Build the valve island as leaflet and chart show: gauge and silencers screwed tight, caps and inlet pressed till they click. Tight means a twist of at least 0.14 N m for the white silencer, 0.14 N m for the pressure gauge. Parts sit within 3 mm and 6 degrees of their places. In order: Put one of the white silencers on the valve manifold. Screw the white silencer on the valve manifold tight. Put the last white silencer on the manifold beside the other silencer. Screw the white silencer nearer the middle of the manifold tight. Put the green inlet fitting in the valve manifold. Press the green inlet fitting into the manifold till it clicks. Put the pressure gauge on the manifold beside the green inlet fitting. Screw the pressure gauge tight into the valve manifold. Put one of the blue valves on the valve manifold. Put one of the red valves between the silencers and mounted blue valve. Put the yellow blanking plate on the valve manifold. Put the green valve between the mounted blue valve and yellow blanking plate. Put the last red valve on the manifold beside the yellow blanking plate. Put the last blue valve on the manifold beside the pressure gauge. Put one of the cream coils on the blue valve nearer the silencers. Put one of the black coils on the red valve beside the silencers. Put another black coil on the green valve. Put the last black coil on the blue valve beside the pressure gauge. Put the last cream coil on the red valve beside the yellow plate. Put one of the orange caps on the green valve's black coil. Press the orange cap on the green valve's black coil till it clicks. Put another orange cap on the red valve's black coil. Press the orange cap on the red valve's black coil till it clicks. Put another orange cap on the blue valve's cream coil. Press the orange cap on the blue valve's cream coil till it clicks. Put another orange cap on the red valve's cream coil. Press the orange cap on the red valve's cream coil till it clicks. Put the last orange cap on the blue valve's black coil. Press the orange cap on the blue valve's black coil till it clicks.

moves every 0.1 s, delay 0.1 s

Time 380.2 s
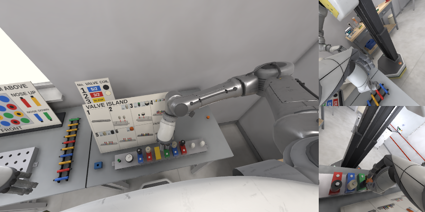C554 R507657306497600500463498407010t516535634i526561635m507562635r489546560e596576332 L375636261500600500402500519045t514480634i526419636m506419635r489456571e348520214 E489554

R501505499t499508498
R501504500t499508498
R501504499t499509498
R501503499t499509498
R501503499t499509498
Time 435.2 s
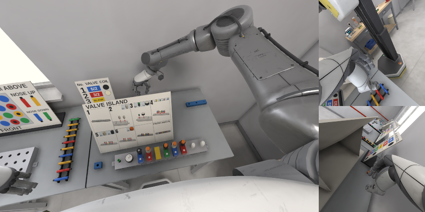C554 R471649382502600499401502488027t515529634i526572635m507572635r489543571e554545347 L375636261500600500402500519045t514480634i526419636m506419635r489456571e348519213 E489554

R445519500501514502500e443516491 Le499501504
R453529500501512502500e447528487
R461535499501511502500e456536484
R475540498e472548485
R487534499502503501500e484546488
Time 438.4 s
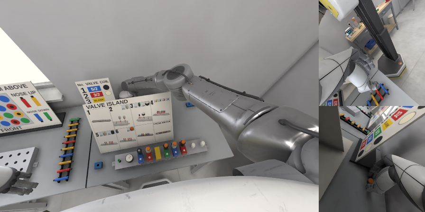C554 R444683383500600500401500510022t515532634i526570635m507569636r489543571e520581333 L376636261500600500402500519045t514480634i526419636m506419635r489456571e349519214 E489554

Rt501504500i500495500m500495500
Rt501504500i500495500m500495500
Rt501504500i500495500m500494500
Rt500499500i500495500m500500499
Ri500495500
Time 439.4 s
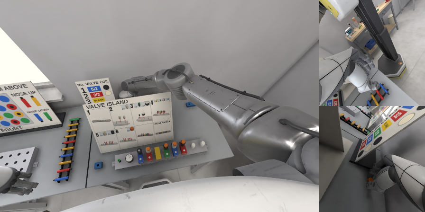C554 R444681383501600500401501510010t516537634i526563635m507564636r489543569e520580334 L376636261500600500402500519045t514480634i526419636m506419635r489456571e349519214 E489554

R506467498t501510497r500500497e509463516
R511457497t501511497m500492497r500500497e513449518
R517450496t501513496i499494498m500492496r500501497e516442518
R524447495t501514495m500491496r500501497
R529447494t501515495r500501497
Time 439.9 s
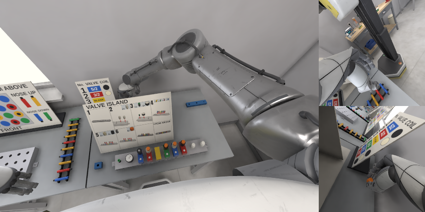C554 R449662382500600501401500510009t516537634i526562635m507563636r489544564e527557342 L376636261500600500402500519045t514480634i526419636m506419635r489456571e349519213 E489554

R534449494t501514496
R536452493t501514496r500501498
R537453492t501514496
R538454491t501514495r500502499e533457498
R538454490t501514495
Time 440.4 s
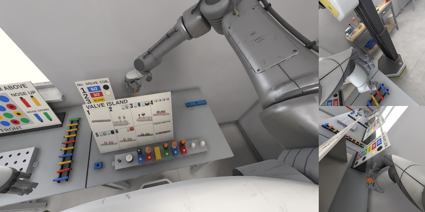C554 R464640380500600501401500511009t516537634i526562635m507563636r489545561e542527345 L376636261500600500402500519045t514480634i526419636m506419635r489456571e348519213 E489554

R538454487499497499500t501514495
R538456484499492499500t501514496
R538458481499487500500t501514496
R538460475499481500500t501514496
R536465469499476500500t501514496
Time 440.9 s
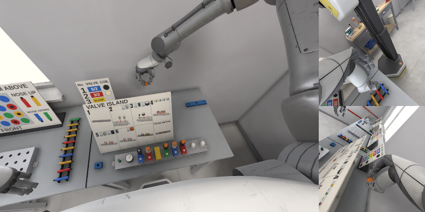C554 R483618373500600501400500501009t516537634i526562635m507563636r489547561e565509341 L376637261500600500402500519045t514480634i526419636m506419635r489456571e349520214 E489554

R530474463499472500500t501514496
R523484457499469499500t501514496e532515496
R513497451499467499500t501514496e513516501
R504509448499466499500t501514496e500518506
R497521447499464500500t501514496m499491496e484526513
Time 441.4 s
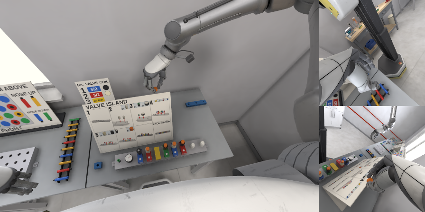C554 R495607350500600501414501449009t516537634i526562635m507563636r489547561e585512337 L375636261500600500402500519045t514480634i526419636m506419635r489456571e348519214 E489554

R492528450499463500500t501514496e473527516
R487533453499463500500t501514495e462531518
R484534455499463500500t500514496e455532517
R482536457499464500500t500514496e448534515
R481537458500465500500t500514496e445534511
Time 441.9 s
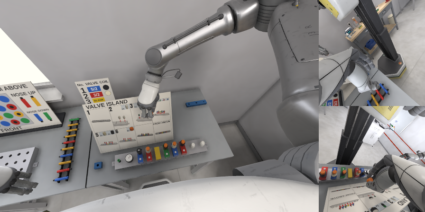C554 R489623326500600501462500407009t516537634i526562635m506563635r489547561e572525344 L375636261500600500402500519045t514480634i526419636m506419635r489456571e348520214 E489554

R480538460500467500500t500514496e441533506
R480539461500468500500t500514495
R480539463500471500500t500514496
R481537466500474501500t500514496
R485534473500477501500t500514496e455529491
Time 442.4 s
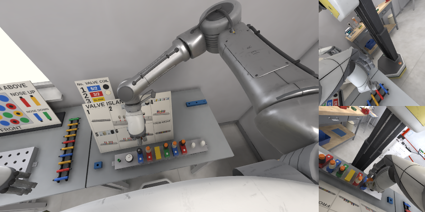C554 R480640309500600500513500401009t516537634i526562635m506563635r489547561e543542347 L376635261500600500402500519045t514480634i526419636m506419635r489456571e349519213 E489554

R490529480501481501500t500514495e463522490
R495521489501488501500t500514495e476517492
R499514494501494501500t500514496e487512495
R502506499t500513496
Rt499509497i499496498m500492496
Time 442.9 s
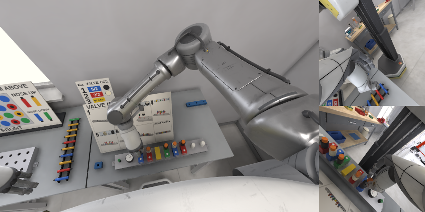C554 R474655300499600500541500409009t516537635i526562635m506563635r489547561e528554343 L376637261500600500402500519045t514480634i526419636m506419635r489456571e349520214 E489554

R501499500500500500500t499509497
Rt499510497i499497499m500493497
Rt499511497
Rt499511497
Rt499510497
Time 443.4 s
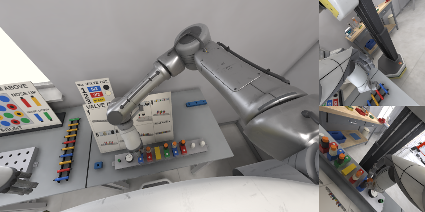C554 R474655300499600500541500409010t516536635i526562635m506563635r489547561e527554343 L376636261500600500402500519045t514480634i526419636m506419635r489456571e348520214 E489554

R502500499t499510497
R502500500t499510497
Rt499510497
Rt499510497
Rt499510497
Rt499510497
R501501498499500501500t498510497
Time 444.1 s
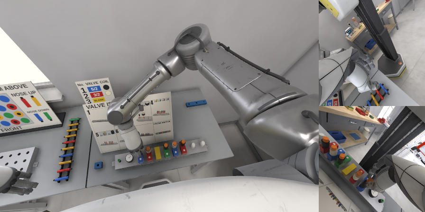C554 R474656301499600500541500409010t516537635i526562635m506563635r489547561e527554343 L376636261500600500402500519045t514480634i526419636m506419635r489456571e349520214 E489554

R501503498497500503500t498510497
R501505498496500503500t498510497
R501505499t498510497
R501505499t498510497
R501504499t498510497
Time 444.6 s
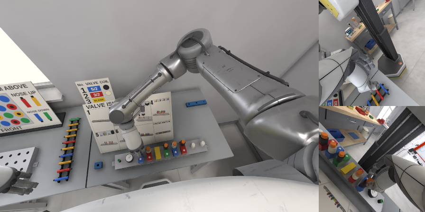C554 R474658300496600496541498409010t516537635i526562635m506563635r489547561e529557343 L376636261500600500402500519045t514480634i526419636m506419635r489456571e348520214 E489554

R501504498t498510497
R501503499t498510497
R501503499t498510497
R501503499t498510497
Rt498510497
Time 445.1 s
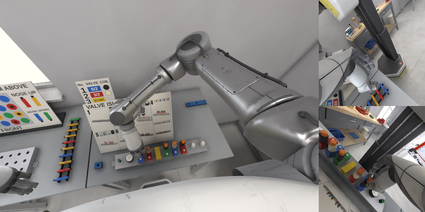C554 R474660300497600496541498409010t516536635i526562635m506563635r489547561e529559343 L376636261500600500402500519045t514480634i526419636m506419635r489456571e348520214 E489554

Rt498510497
Rt498510497
Rt498510497
Rt498510497
Rt499505499i500498500m500496499
Rt500499500i500499500m500499500
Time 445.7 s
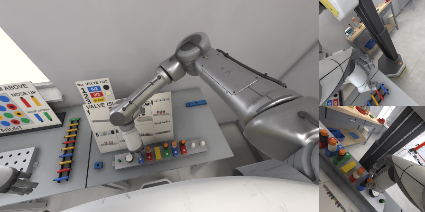C554 R474660300496600496541498409010t516536635i526562635m506563635r489547561e529560343 L376636261500600500402500519045t514480634i526419636m506419635r489456571e348520214 E489554

Ri500501500m500501500
hold
Rt500500499i500502500m500501500
Rt500499500i500502500m500501500
Rt499495500i500505500m500505500
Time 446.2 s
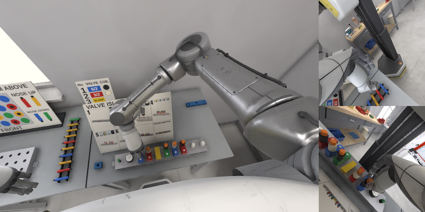C554 R474660300496600496541498409013t516535635i526564635m506565636r489547561e529560343 L376636261500600500402500519045t514480634i526419636m506419635r489456571e348520214 E489554

Rt499493500i500508500m500508499r500498505
R502498499t499495500r500497507
R502494499r500497507
R500491500501500501500r500499506
R498491502502500500500t500501500
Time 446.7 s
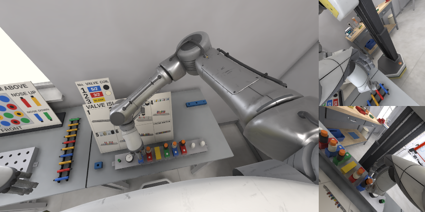C554 R474659300496600496541498409028t515528635i526572636m506572635r489544567e529559343 L376636261500600500402500519045t514480634i526419636m506419635r489456571e349520214 E489554

R495493505505500500500
R492495507507500500500r500500501e488487498
R492496507507500500500r500500501
R495498505505501500500
R498500502
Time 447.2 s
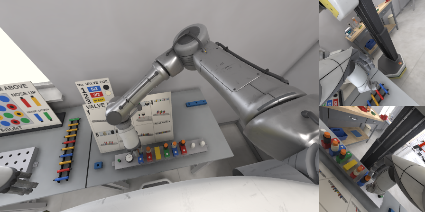C554 R471656303496600505541506409027t515529635i526572636m506573635r489543571e526554343 L376636261500600500402500519045t514480634i526419636m506419635r489456571e348520214 E489554

R501502500501500500500
R502503499
R501504499
R501505498
R501506499
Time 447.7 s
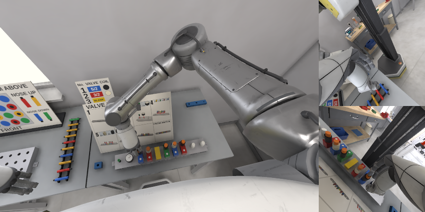C554 R470657304497600507541507409027t515529635i526571635m506573635r489543571e524554342 L376636261500600500402500519045t514480634i526419636m506419635r489456571e348519214 E489554

R501508499
R500508500i500504501
R501508500i500505502
R501508499i500506502
Ri500507503
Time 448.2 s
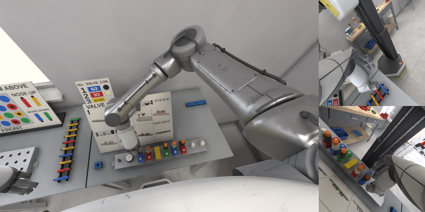C554 R470658304498600506541507409025t515529635i525568634m506573635r489544571e524555343 L376636261500600500402500519045t514480634i526419636m506419635r489456571e348520215 E489554

R501507501i500509503
R500507503
R499507503i501511504
R498508501i501511504
R498508499
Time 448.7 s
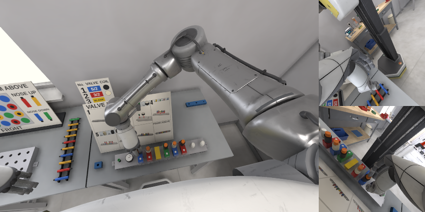C554 R470658304498600506541506409026t515529635i525570634m506573635r489543571e524555343 L376636261500600500402500519045t514480634i526419636m506419635r489456571e348520215 E489554

R499508498i501511503
R501507499i501512502
R501504500
R500499501i501513502e499497500
R501493500e500491501
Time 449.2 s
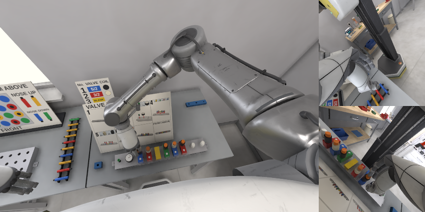C554 R470658304498600506541506409026t515529635i525570635m506573635r489544571e524555342 L375636261500600500402500519045t514480634i526419636m506419635r489456571e348520214 E489554

R502487498
R502486498i500497499
Ri499492499
Ri499491498
hold
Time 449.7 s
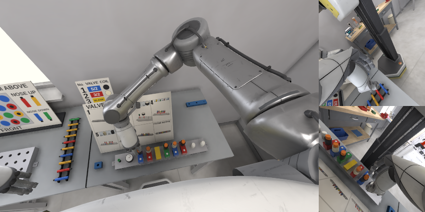C554 R470653304497600507541508409031t515529635i526580637m506573635r489543571e525550343 L376636261500600500402500519045t514480634i526419636m506419635r489456571e349519214 E489554

hold
hold
R502504499
R502508499
R501509499
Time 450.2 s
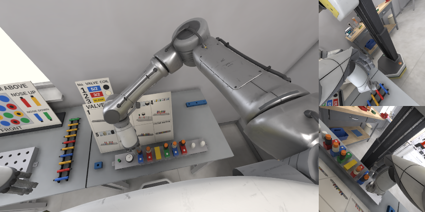C554 R470654304497600507541508409027t515529635i525573635m506573635r489543571e525551343 L376636261500600500402500519045t514480634i526419636m506419635r489456571e349519214 E489554

R501507499
R501506499
R501506499
R501505499
R501506499
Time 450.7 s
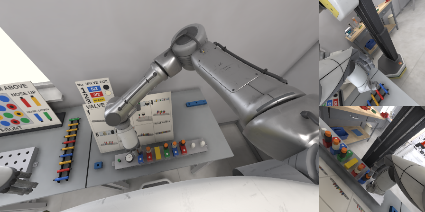C554 R470657304497600507541507409027t515529635i525572635m506573635r489543571e525554342 L376636261500600500402500519045t514480634i526419636m506419635r489456571e349519214 E489554

R501508499i500501501
R501509500
R501509499i501504502
R501509499i501505503
R502509501i501507503
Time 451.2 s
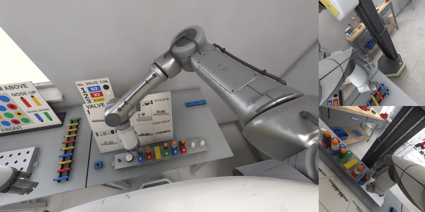C554 R470658304498600506541506409025t515529635i525568633m506573635r489543571e524555343 L375636261500600500402500519045t514480634i526419636m506419635r489456571e348520215 E489554

R502508504i501509504
R500509505i501511504
R498509505i502511504
R498510502i502511503
R499510499e493503497
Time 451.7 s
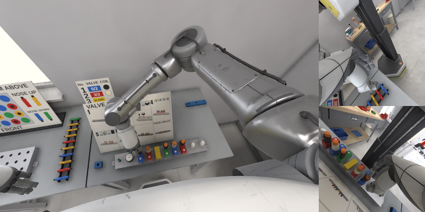C554 R470658304498600506541506409026t515529635i525570635m506573635r489543571e524555343 L376636262500600500402500519045t514480634i526419636m506419635r489456571e348520215 E489554

R500508499i501510502e495501498
R501505501i501512503
R501501501
R501496501i501512502
R502490499
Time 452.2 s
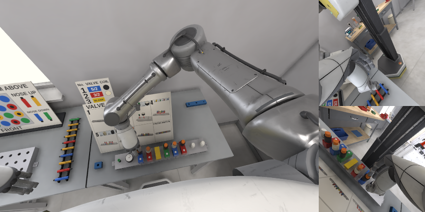C554 R470657304498600506541506409027t515529635i526572636m506573635r489543571e524554342 L376637261500600500402500519045t514480634i526419636m506419635r489456571e348520214 E489554

R502486499
R502489499i499494499
R502495499i499491498
hold
Ri500496499
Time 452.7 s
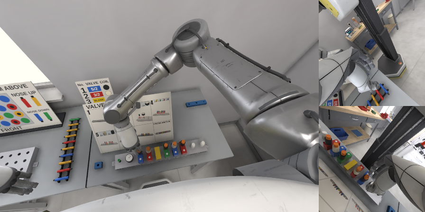C554 R470653304497600507541508409029t515529635i526577636m506573635r489543571e525551343 L376636261500600500402500519045t514480634i526419636m506419635r489456571e348520214 E489554

hold
Ri500499500
R501497499t499496500i500503500m500503501
R502493499500499500500t499493499i500507500m500507500
R506487501500498500500t498490499i500510500m500510500
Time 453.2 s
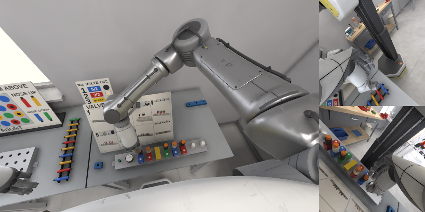C554 R470653304497600507541508409030t515527635i526574635m506574635r489543571e526551343 L376636261500600500402500519045t514480634i526419636m506419635r489456571e348520214 E489554

R512481504499496500500t498489500i500511500m500511500e507485503
R523478508499495499500t498489500i500511500m500511500
R536479512498494499500t498489500i500511500m500511500
R545483516498494499500t499492500e536484508
R551488518498494499500e540486507
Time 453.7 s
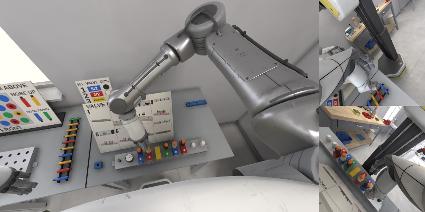C554 R481642308496600505548506413063t512511634i526591636m506591635r489543571e534542345 L376636261500600500402500519045t514480634i526419636m506419635r489456571e349519213 E489554

R551493518498493498500e538489505
R549498518498493498500e535494503
R541504515498493498500e526498501
R532510510499494498500
R521513506499494498500
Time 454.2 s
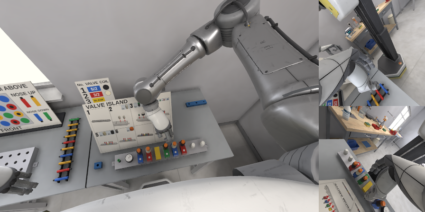C554 R504641316498600501558502419069t512508634i526593635m506593635r489543571e552537347 L375636261500600500402500519045t514480634i526419636m506419635r489456571e348519214 E489554

R511512503499495498500
R504509501
R501504500
R501501499500499500500
hold
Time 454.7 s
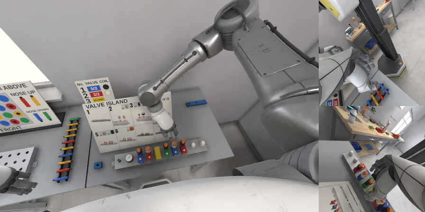C554 R508645318500600499563500422069t512508634i526593635m506593635r489543571e554540347 L376636261500600500402500519045t514480634i526419636m506419635r489456571e349519213 E489554

hold
R505498499501507500500
R510496500500514500500
R520496502500520500500e530495499
R530497505500523500500e542492496 Le498499504
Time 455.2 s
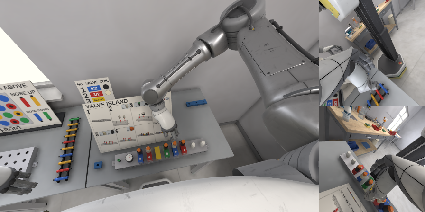C554 R509645318500600500556500417069t512508634i526593635m506593635r489543571e558539348 L376636261500600500402500519045t514480634i526419636m506419635r489456571e349519213 E489554

R541498507500526500500e556491492
R549499507500528500500e566493486
R554497507500530500500e569490480
R557498505499531500500e569490474
R557496503500532500500e569488467
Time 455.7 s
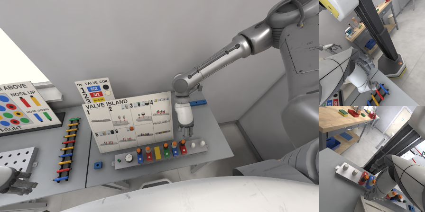C554 R530644321500600500512500401069t512508634i526593635m506593635r489543571e587535341 L376636261500600500402500519045t514480634i526419636m506419635r489456571e348519213 E489554

R556494500500533500500e566487461
R555491495500533500500e563486454
R555488492500532500500e559484448
R553487490500530500500
R550487489499529500500
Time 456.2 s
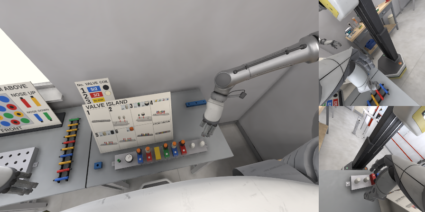C554 R560640320499600500451500413069t512508634i526593635m506593635r489543571e620528319 L375637261500600500402500519045t514480634i526419636m506419635r489456571e348520214 E489554

R543489490499527500500
R535492492500524499500
R523496495500521499500
R514499496500518500500
R507500498500510500500
